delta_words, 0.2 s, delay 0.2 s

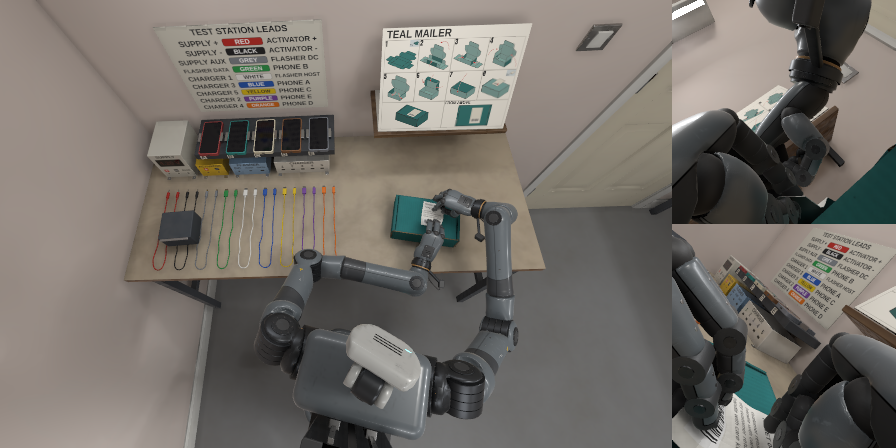R 321 1019 512, -38 88 27, -74 -47 48, 0, tips 23 44 81, 24 48 124, 6 44 75, -13 40 67. L 311 1023 439, 25 43 87, -25 90 -37, 0, tips 16 -41 122, 24 -51 124, 6 -57 126, -13 -53 121. Base. Camera 1940, -3 91 41, 100 3 0

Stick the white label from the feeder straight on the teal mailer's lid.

R right 0t500500499i500500500m500500500r500500501 L right 5 up 3 near 1 ccw 4t502493498i500506498m500499500r500500500 B500500500
